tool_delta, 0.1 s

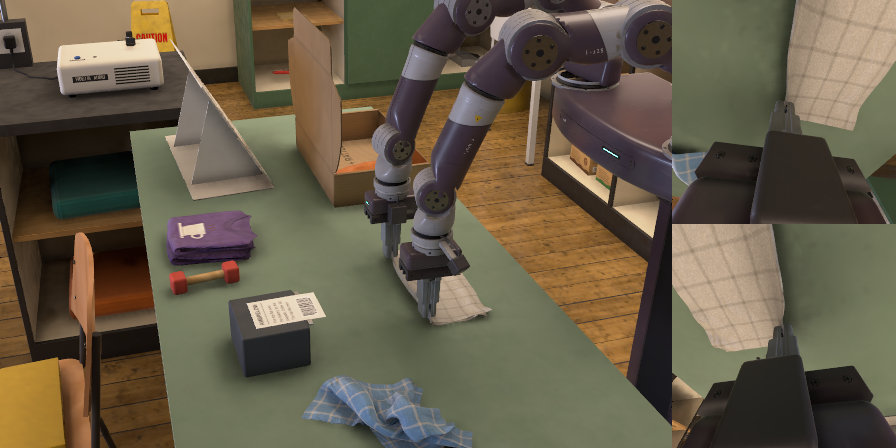R 99 790 1395, -1 100 0, -97 0 -25, 2. L 150 789 1186, -1 100 -1, 97 1 23, 2. Base. Camera 815, 0 47 89, 100 1 0

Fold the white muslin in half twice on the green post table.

R500505503497501500500 L500495503503499500503 B500500500
